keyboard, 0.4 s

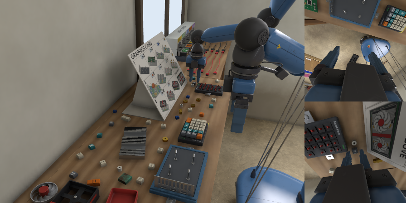R 225 536 1270, 0 100 0, -94 0 35, 28. L 227 364 597, 0 100 0, 26 0 97, 94. Base. Camera 564, 0 47 88, 100 0 0

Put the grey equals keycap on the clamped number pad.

R> f12 s1
